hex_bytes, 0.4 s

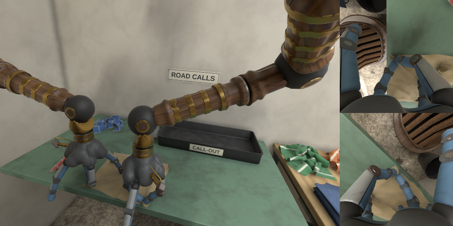R -61 469 413, 0 100 0, -98 0 22, 1, tips 0 -11 175, 133 0 168, 0 9 174, -133 0 167. L -259 469 474, 0 100 0, -58 0 82, 0, tips 0 9 177, 116 0 177, 0 -6 175, -116 0 177. Base. Camera 485, 2 36 93, 100 -6 0

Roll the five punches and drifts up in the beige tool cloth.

800800800800800800FFF8008308188638007AD8007E98237968007BA800800800800800800FFE800800800800800800800800800800800800800800800
